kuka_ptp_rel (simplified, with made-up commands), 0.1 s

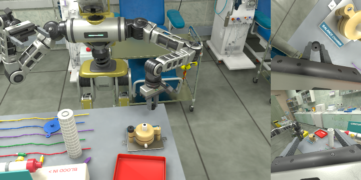R joints 35 41 35 140 -80 89 9, 326 -223 399, 65 75 -13, 75 -66 1, 110. L joints 70 57 -66 109 -98 100 83, 420 261 98, 1 0 -100, 56 -83 0, 26. Torso joints 435. Camera 1296 166 867, -79 2 -61, 3 100 -2

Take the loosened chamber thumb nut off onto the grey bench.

L: PTP_REL {A1 -1.55, A2 0.58, A3 -1.09, A4 0.85, A5 -1.21, A6 -1.94, A7 -11.68}
L: GRIP(0.4)
